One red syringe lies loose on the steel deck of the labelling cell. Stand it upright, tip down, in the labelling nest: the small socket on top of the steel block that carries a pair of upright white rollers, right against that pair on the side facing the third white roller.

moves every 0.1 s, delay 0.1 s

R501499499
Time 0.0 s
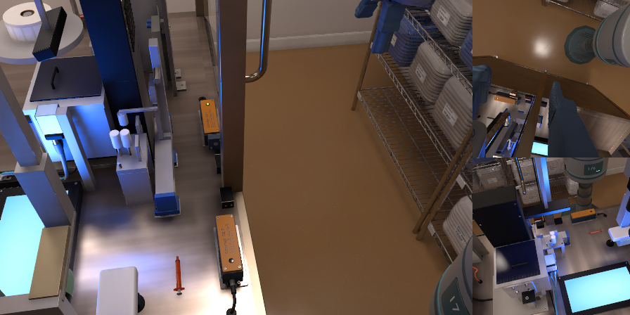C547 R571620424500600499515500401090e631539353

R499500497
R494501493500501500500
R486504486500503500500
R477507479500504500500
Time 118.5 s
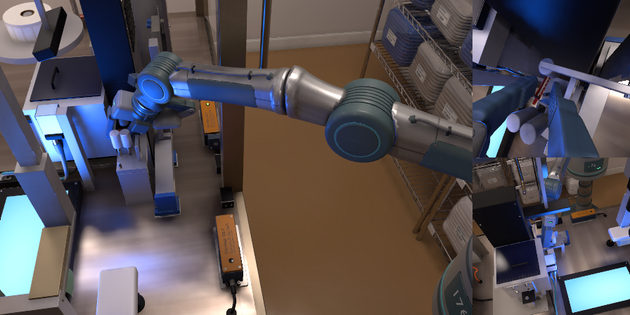C547 R435680423451584522587545520026e555618372

hold
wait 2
R504498498500500500497
hold
hold
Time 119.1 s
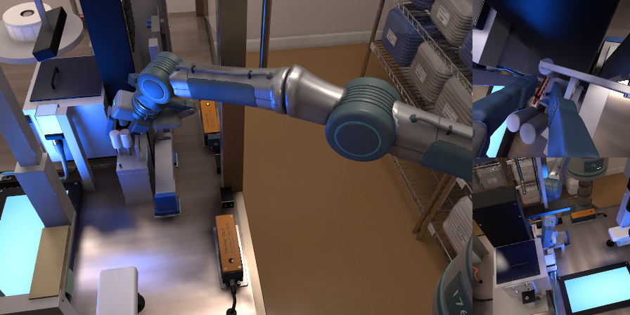C547 R435680423451584522587545520023e555619372

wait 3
R504498498
R505497498
hold
R506496498
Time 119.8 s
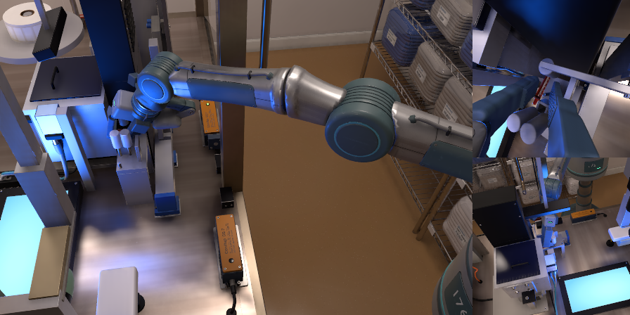C547 R435679423451584522587545520024e555617372

R506496498
hold
R505497498
hold
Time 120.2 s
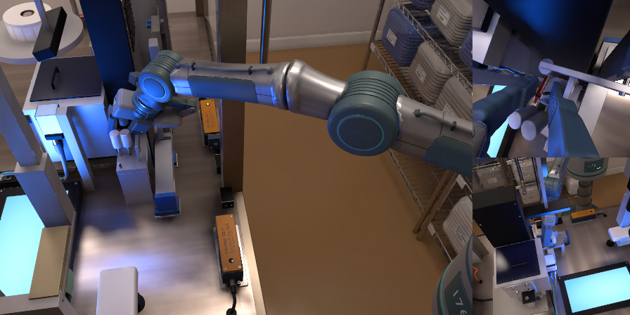C547 R435679423451584523587545520024e555615372

hold
hold
hold
R504498498500500500496
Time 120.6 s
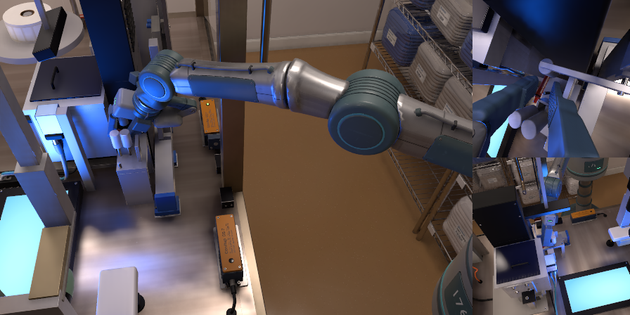C547 R435679423451584523587545520024e555614372

R505497498
hold
R505496498
hold
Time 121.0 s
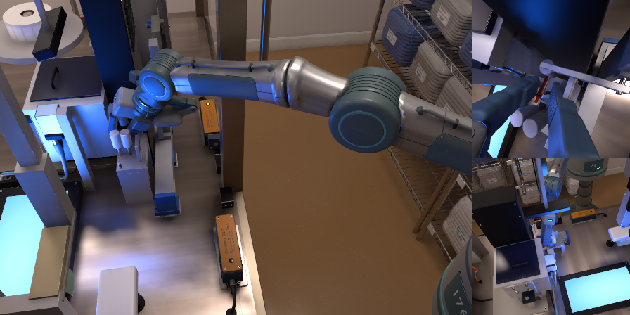C547 R436678423451584523587546519022e556613372

hold
hold
hold
R505499498
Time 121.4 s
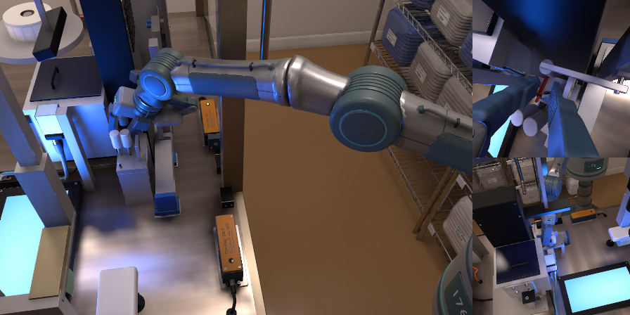C547 R436677423451584523587546519022e556613372

R506498498500500499495
hold
R505498498
R504497498
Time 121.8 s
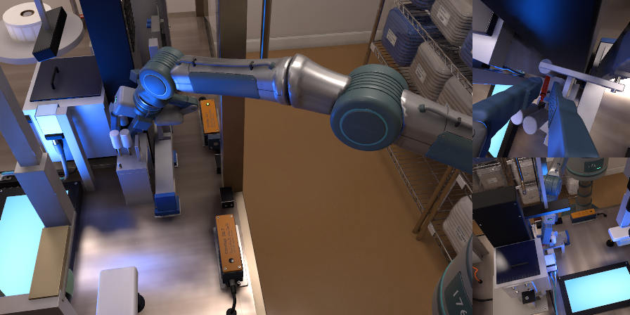C547 R436678423452585522587545519017e556612372

R504495499
hold
hold
hold
